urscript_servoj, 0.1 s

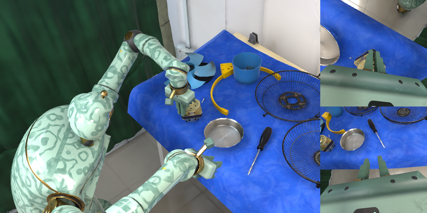R joints 165 29 -118 102 -71 39 0, 669 -7 148, 43 60 -68, 82 -58 0, 24. L joints -6 122 57 118 -97 111 -107, 524 286 77, 0 0 -100, -84 54 0, 6. Torso joints 7. Camera 741 -851 1253, -18 69 -70, 98 14 -12
servoj([2.8884, 0.5008, -2.0656, 1.7782, -1.2310, 0.6724, 0.0002]) # right
rq_move(200) # right
servoj([-0.1023, 2.1218, 0.9884, 2.0536, -1.6967, 1.9420, -1.8696]) # left
rq_move(241) # left
set_torso([0.007])

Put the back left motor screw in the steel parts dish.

servoj([-0.0895, 2.1285, 0.9878, 2.0434, -1.6922, 1.9552, -1.8819]) # left
rq_move(255) # left
